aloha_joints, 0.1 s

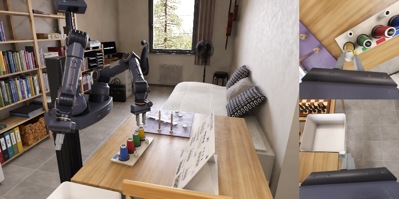R joints -11 27 -76 131 5 -5 26, 227 -543 955, 6 -53 -85, -99 -10 0, 0. L joints -26 72 25 63 -43 69 20, 495 -146 937, 0 0 -100, -64 -77 0, 29. Torso joints 575. Base. Camera 865 -1249 1465, -26 91 -31, 96 28 0
[-0.447, 1.250, 0.436, 1.092, -0.755, 1.200, 0.357, 0.26, -0.195, 0.463, -1.326, 2.290, 0.094, -0.088, 0.451, 0.00, 0.575, 0.000, 0.000, 0.000]

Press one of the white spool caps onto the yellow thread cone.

[-0.446, 1.249, 0.436, 1.094, -0.755, 1.198, 0.357, 0.16, -0.194, 0.464, -1.325, 2.289, 0.094, -0.088, 0.452, 0.00, 0.576, 0.000, 0.000, 0.000]
